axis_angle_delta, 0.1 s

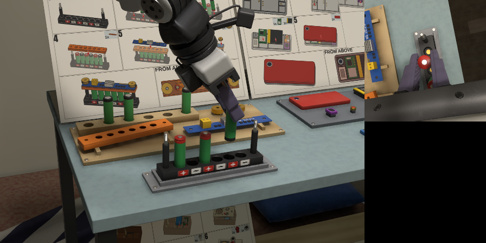R 779 -86 112, 50 -10 -86, -20 -98 -1, 17. Base. Camera 297 -695 438, 49 77 -41, 85 -53 1

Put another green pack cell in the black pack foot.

position: -0.1 0.0 -2.0; rotation: -0.62 -0.67 -0.40 0.1; gripper: 0.0
base: 0.0 0.0 0.0
